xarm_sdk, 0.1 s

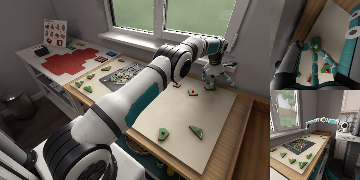R 860 -96 71, 22 -9 -97, -90 37 -24, 25, tips 0 -21 147, 113 -36 129, 12 16 147, -12 16 147, -113 -37 129. Base. Camera 44 -211 613, 56 53 -63, 64 -76 -7
arm.set_servo_cartesian([859.5, -96.4, 71.4, -166.0, 0.1, -112.1])
arm.set_gripper_position(133)
arm.move_thumb(0.0, -20.8, 146.9)
arm.move_index(112.9, -36.3, 128.7)
arm.move_middle(12.2, 16.1, 146.7)
arm.move_ring(-11.9, 16.2, 146.8)
arm.move_little(-112.8, -36.9, 129.1)
base.move(0.0, 0.0, 0.0)

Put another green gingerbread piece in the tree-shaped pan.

arm.set_servo_cartesian([859.8, -96.2, 64.4, -166.1, 0.1, -112.1])
arm.set_gripper_position(111)
arm.move_thumb(0.0, -16.8, 146.9)
arm.move_index(113.0, -36.3, 128.6)
arm.move_middle(10.3, 14.1, 146.7)
arm.move_ring(-9.9, 14.3, 146.8)
arm.move_little(-112.3, -36.3, 129.7)
base.move(-0.1, 0.2, 0.0)
